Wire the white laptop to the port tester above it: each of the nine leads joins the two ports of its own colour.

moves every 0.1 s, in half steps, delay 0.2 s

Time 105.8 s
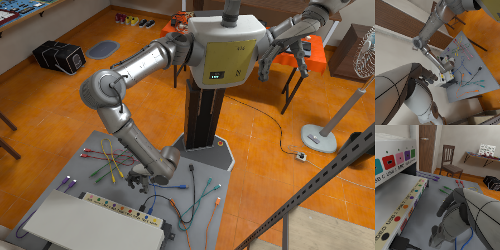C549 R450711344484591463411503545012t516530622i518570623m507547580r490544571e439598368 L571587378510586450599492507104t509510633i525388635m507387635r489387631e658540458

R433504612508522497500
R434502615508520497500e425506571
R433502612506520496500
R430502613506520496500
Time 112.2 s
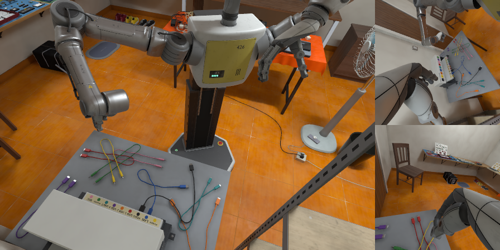C549 R411664387475595483443500582000t519546621i520556622m507547574r489543566e398581437 L571587378510586450599492507104t509510633i525388635m507387635r489387631e658539457

R545460439499496502500t500498500i500502500m500500497r500501497
R550474435m500501499r500501499
R552488434498498499500t502509496i502491495m500501501r500501501e525510417
R557498434498498499500t499495501i499504501m499500510r500499509e531506413
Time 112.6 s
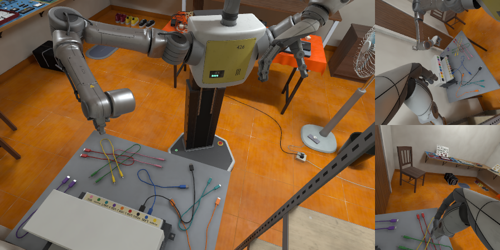C549 R420655375475595482441499581000t519543621i521559623m507547570r489545562e400582427 L571587378510586450599492507104t509510633i525388635m507387635r489387631e658539457

R557502434t499497502i498502502
R556504435
R555508437
R554518439500498500500t500502500i500498500e547510422
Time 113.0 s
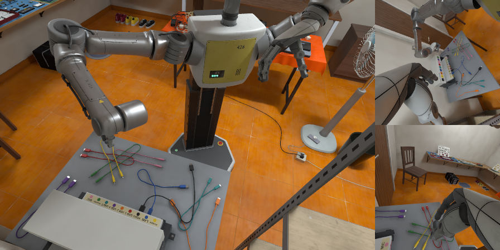C549 R431655360475595482441500581000t518541622i520560624m506547580r489544570e405584409 L571587378510586450599492507104t509510633i525388635m507387635r489387631e658539457

R540530457t501504498i501496497e541502440
R513540491497498501500t503516492i503485489m500500497r500500497
R484540526t505525486i505477482
R462534555t504521489i504482487m500500496r500500497
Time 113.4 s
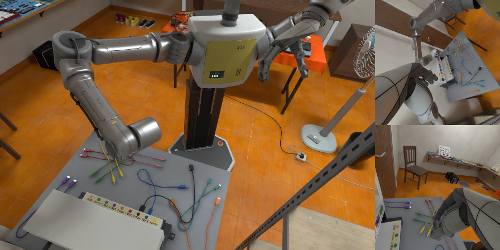C549 R440660349475595482440499580000t519544621i520557622m506547580r489544571e414586394 L571587378510586450599492507104t509510633i525388635m507387635r489387631e658539458

R452526566t503514493i503488492m500500497r500500497
R451528568501498498500t502508496i502494496m500500497r500500497
R453532564t500502499i501499499m500500497r500500497
R455536561t499496501i500505502m500500497r500501497
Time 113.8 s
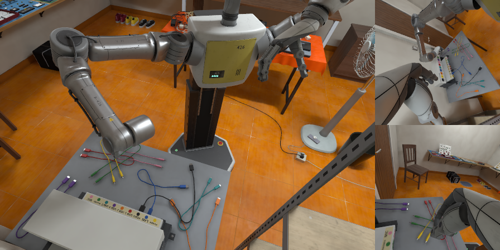C549 R432667359475595481440500580000t519546620i520556620m507547575r489544567e409587401 L570587378510586450599492507104t509510633i525388635m507387635r489387631e658539458

R455538561t499496501i499505502m500500497r500501497
R456540561m500501497r500501498
R458542562t502508497i502491496m500501500r500501501
R460548559t504520490i504479487r500500501
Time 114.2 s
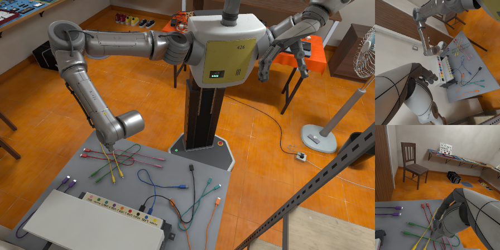C549 R422675372475595481439500579000t518542621i520561622m507547571r489545563e403587412 L571587378510586451599492507104t509510633i525388635m507387635r489387631e658539457

R462554553t506526486i505475482m501500500r500501500
R466560546t504519490i503482487m500500497r500501497
R469566543t503513494i504488492
R470568541500498500500t501508497i502493496m500500497r500501497
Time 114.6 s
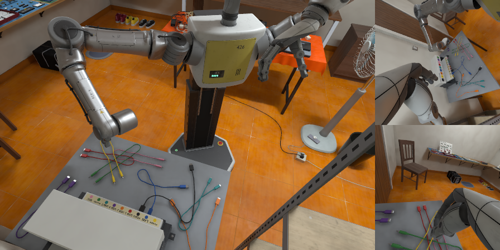C549 R414686383475595481439500579000t519546619i520556620m507548571r489546563e400587420 L571587378510586450599492507104t509510633i525388635m507387635r489387631e658539457

R474568538t500502499i501499499m500501497r500501497
R478572534t499496502i500505502m500501497
R483576527t499494502i499505502m500501500r499500500
R488580521m500499503r500499503
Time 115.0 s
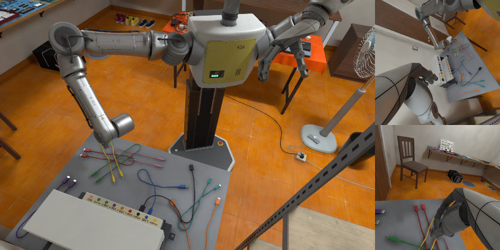C549 R408701391475595481439500579000t519545619i521557621m507549567r489547559e400590419 L571587378510586450599492507104t509510633i525388635m507387635r489387631e658539457

R490578517t502508497i502492496m500499505r500498505e511544457
R486576522t504521490i504480487m500499504e511542461
R485558524t506527485i505475482m500500501r500500501
R492528518t504519490i504482488m500500497r500501497
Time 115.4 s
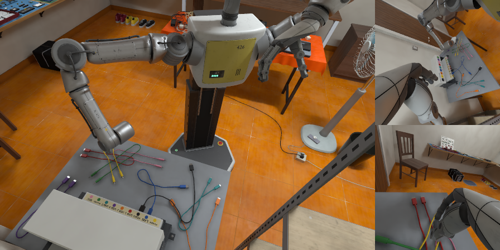C549 R404718394475595481438500579000t519545620i522557620m507548570r489545562e401599412 L571587378510586450599492507104t509510633i525388635m507387635r489387631e658539457

Rt502513494i503488493
Rt501507497i502494497m500501497
R502498501t500501500i501499500m500501497r500501498
Rt499495502i500505503m500501497r500501498
